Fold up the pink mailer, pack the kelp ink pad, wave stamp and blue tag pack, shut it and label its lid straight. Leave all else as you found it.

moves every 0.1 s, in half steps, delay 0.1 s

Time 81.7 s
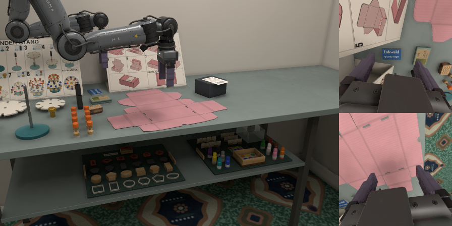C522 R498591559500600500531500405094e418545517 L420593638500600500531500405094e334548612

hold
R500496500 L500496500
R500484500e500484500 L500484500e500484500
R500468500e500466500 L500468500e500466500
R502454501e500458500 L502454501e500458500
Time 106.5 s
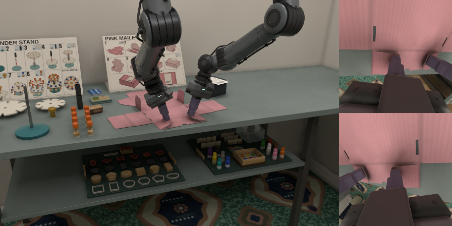C522 R523625555469594485585534540000e589524507 L499625544531594514585466540000e494524462

hold
R512468501503498492500 L490468500497502508540
R524436498507496488500 L477436500495506514540
R528434476510490487500 L469430514498516516540
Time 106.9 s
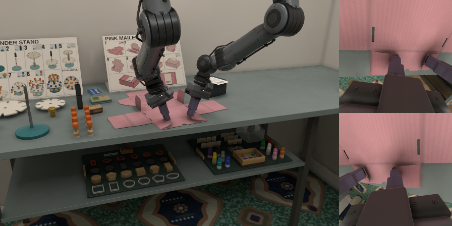C522 R523622555471595486585532541000e591523506 L499622544529595513586468540000e494524461

R524444455510478490500 L466440535501528516540
R509458444513462492500 L466460552502542514540
R490476440518450493500 L470482563502556511540
R475494444519442492500 L475500564500562510540
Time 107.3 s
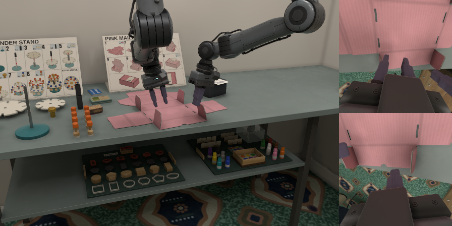C522 R527609545482598491576520562000e609521507 L491609553519598507597480515046e486526467

R462506454518438493500 L477510560501562508532
R454510458516438495500 L478516559502564507500
R450512457516438492500 L479516557501564506500
R450512460516438492500 L481516558501564506500
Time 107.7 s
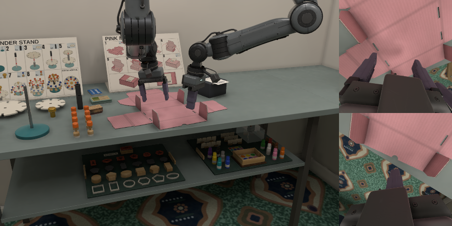C522 R519611534490599499540505592000e607525527 L486612566515599500593486467086e475526487

R450512460516436495500 L481516558502564507500
R453512459516436495500 L481516558502562507500
R452514461518438493500 L478518556501560506500
R446522462518440493500 L465522546501558506500
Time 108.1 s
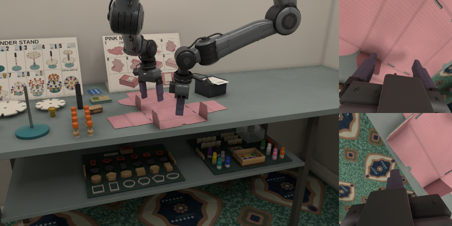C522 R509613527493599508498492600000e597526538 L482615577509599496571490431086e468521503

R446532469516446495500 L450528530501550506500
R452550481511466498500 L439534501499530504500
R463562499507484500500 L440534480
R475540514 L466524472
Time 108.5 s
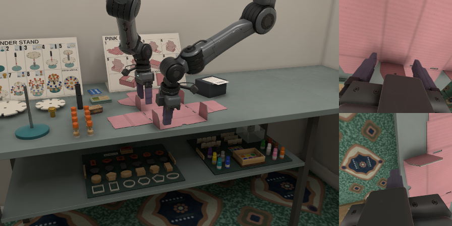C522 R498621521492598518461481590000e577525541 L472621584503600493543493410086e464513519

R482512524 L495510476
R492500524 L511502486
R495498516502500501500 L508500489502500501500
R494492511505500504500 L504502491
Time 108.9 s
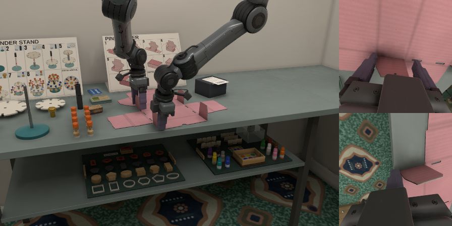C522 R494626525491598519458480589000e571524540 L468624579503600494543493410086e461515514

R496484512509502504500 L503504490498500499500
R495478516514502505500 L503502490
R490472520515502506500 L503500490
R489472524517502508500 L505494486
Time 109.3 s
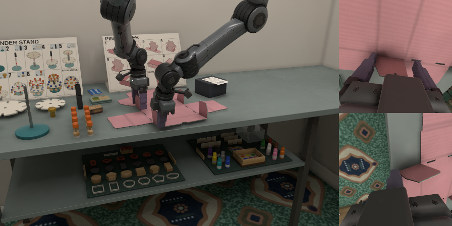C522 R493622526489596525459473587000e572524543 L468624579503600495542495410087e460515513

R489472532518502509500 L508488483
R487472538522502511500 L508484479
R485474544524502511500 L511482476
R483476542523500510500 L510480473
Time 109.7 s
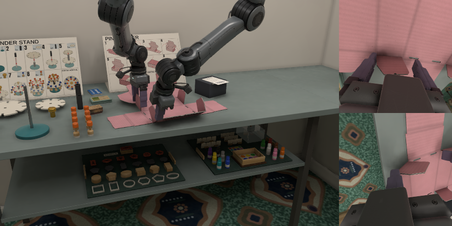C522 R490616531482591537461459582000e569522549 L469620578502600496542495410087e459517508

R482478547523502510500 L513480470
R482484547522502511500 L514482468
R483492542518500509500 L514484465
R486498535515500506500 L516488462
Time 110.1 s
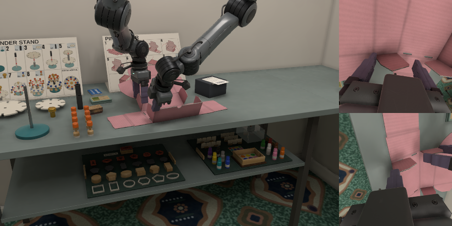C522 R487610539476583551465444575000e563519554 L471614574502600496543495410087e458520500

R490502527511500506500 L517490460
R496504515 L519494459
L517498460
R502504501 L519504459
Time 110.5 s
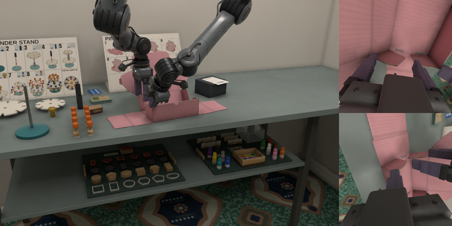C522 R485610544474579556467438571000e561518555 L474610568502600496543495410086e459522493

L519506459
L516510462
L514512468
L512512474496500499500
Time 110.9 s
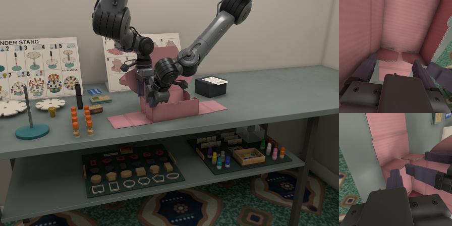C522 R485610544474579556467438571000e561518555 L476610562502600496543496410086e459524487

L511514476498500499500
L508520479502500501500
L508524483505500504500
L508522483
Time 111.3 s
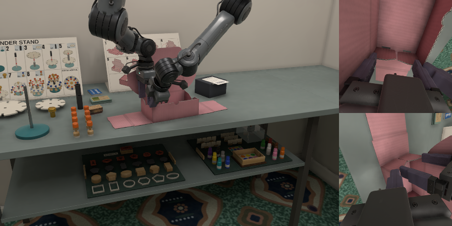C522 R485610544474579556467438571000e561518555 L478611560500600500543500410086e457523483

hold
hold
R547494488490510503500
R589484485482520504500
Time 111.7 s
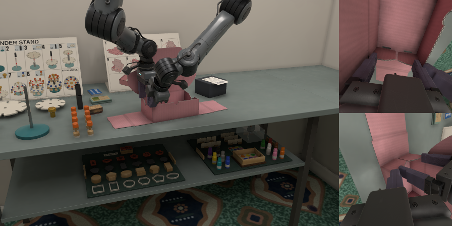C522 R484610544474579556467438571000e561518555 L478611560499600501543501410085e456523483

R612484507474530505500
R610484533468538509500 L505522486
R612486547466540509500e652496532
R610488550467542508500e662492504
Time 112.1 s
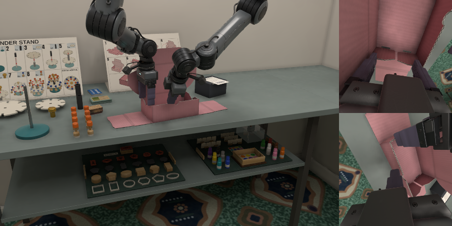C522 R506606546481587545486452587000e582519565 L478611559500600500543501410085e456523483

R602492554470546507500e650488478
R591494556474548505500e627484461
R580498560476548502500e597486448
R573502563477548500500e567494438
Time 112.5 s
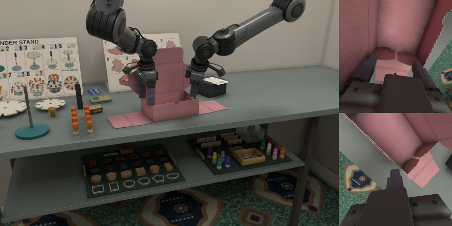C522 R530604560490596527524476594000e619516558 L478611559499600500543501410085e456523483

R572504564476550499500e541502436
R573504565476552499500e517510440
R575504567477554498500e497514455
R577512571478554499500e482514474
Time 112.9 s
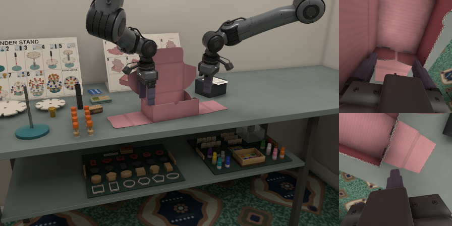C522 R545605575498599511559492580000e625518546 L478611559499600500543501410085e456524483

R574524581483554500500e476512489
R571538586488552499500e477508508
R561548586496546499500
R541538561500530500500
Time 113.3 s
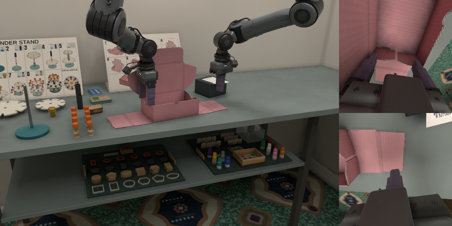C522 R559610590500600500584500554000e621519545 L478611559500600500543501410085e456523483

R518516523500512500500
R504502501
hold
hold
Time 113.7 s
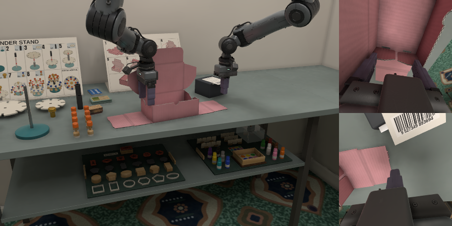C522 R564615599500600499591501542000e619519548 L478611559499600500543501410085e456523483

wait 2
R504502495
hold
R504500495
hold
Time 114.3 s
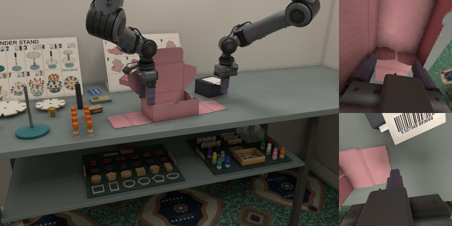C522 R564615598500600500591500542000e620519548 L478611559499600500543501410085e456523483

hold
R505530496
R505558496500502500500
R504558495
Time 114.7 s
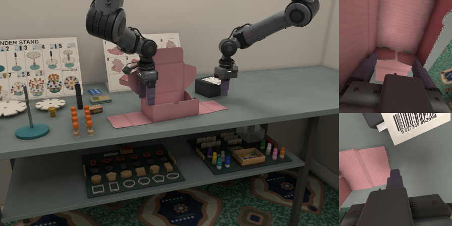C522 R565619598500600500591500542000e619519548 L478611559499600500543501410085e456523483

R501542496
R500530497
R499522494
R496512492
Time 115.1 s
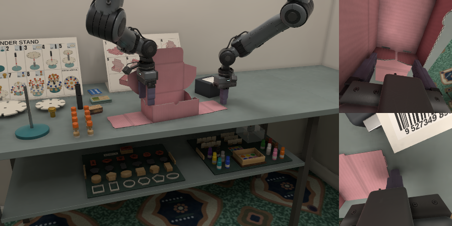C522 R564628598500600500591500542000e616520551 L478611559499600500543501410085e456523483

R492504491
R490504490
R490502490
R493496492
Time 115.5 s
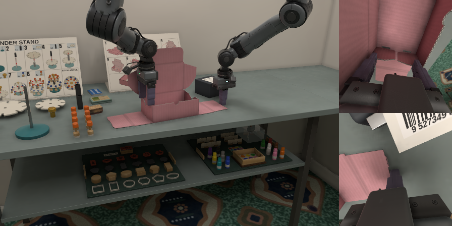C522 R563628598500600500591500542000e615520551 L478611559499600500543501410085e456523483

R499490494500500500500
R499480494
R496474492499500502500
R493468492494500511500
